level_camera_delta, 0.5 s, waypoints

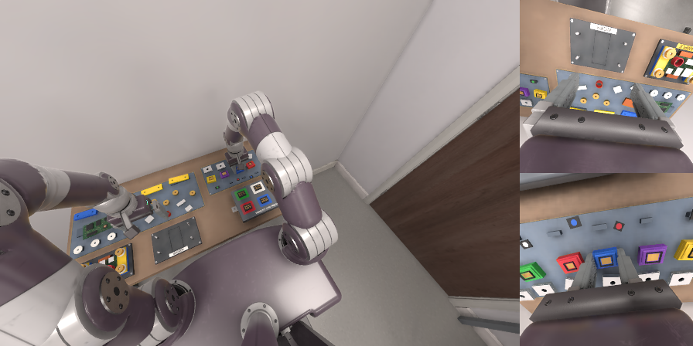R -103 724 499, 0 100 0, -88 0 -47, 39. L -365 578 187, 0 100 0, -90 0 -43, 94. Base. Camera 742, 0 84 55, 100 0 0

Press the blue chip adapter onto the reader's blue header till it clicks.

R507491492500500500488 L500500500 B500500500
